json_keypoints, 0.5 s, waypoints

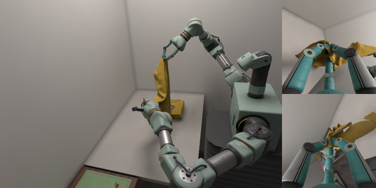R 486 -186 489, 67 36 -65, -73 15 -67, 1, tips 0 -5 147, 8 7 148, -8 6 143. L 547 59 316, 56 -81 -19, 21 -8 97, 0, tips 0 8 148, 6 -5 148, -7 -4 148. Base. Camera 242 904 871, 31 -82 -48, -95 -31 -10
{"right": {"points": [405.8, -229.9, 566.9, 494.1, -187.9, 496.5, 478.6, -184.8, 482.2], "thumb": [0.0, -5.4, 147.1], "index": [7.6, 6.9, 148.1], "middle": [-8.4, 5.9, 143.1]}, "left": {"points": [479.9, 156.5, 338.0, 548.9, 58.5, 325.6, 544.6, 60.0, 305.9], "thumb": [0.0, 8.3, 147.8], "index": [6.5, -4.6, 148.2], "middle": [-7.1, -3.6, 148.2]}, "base": [0.0, 0.0, 0.000]}

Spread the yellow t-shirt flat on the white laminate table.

{"right": {"points": [401.8, -249.2, 531.7, 502.9, -208.3, 473.7, 460.1, -199.1, 435.0], "thumb": [0.0, 25.6, 123.6], "index": [-29.5, -17.2, 110.6], "middle": [19.1, -11.1, 119.3]}, "left": {"points": [476.6, 165.2, 390.4, 540.9, 58.4, 398.8, 546.4, 79.2, 332.7], "thumb": [0.0, -24.1, 123.6], "index": [-31.9, 18.0, 109.3], "middle": [31.9, 18.5, 109.6]}}
